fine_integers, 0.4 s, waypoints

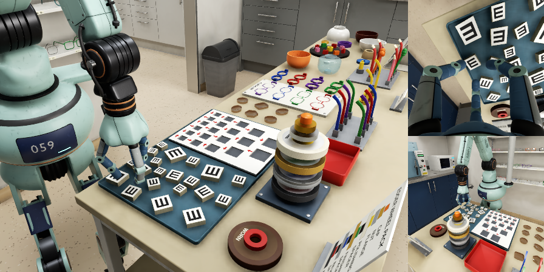R 369 114 64, 0 0 -100, 50 87 0, 43, tips 0 -30 147, 26 15 146, -26 15 146. Base. Camera 905 -59 485, -70 48 -52, 57 82 -2
36894,11415,6414,-8103,-30334,24,4339,0,-2978,14671,2580,1459,14615,-2582,1460,14615,0,0,0

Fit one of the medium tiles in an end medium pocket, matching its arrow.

36884,11350,2594,-8095,-30345,10,4394,0,-3003,14642,2617,1469,14625,-2619,1468,14625,-8,-22,0
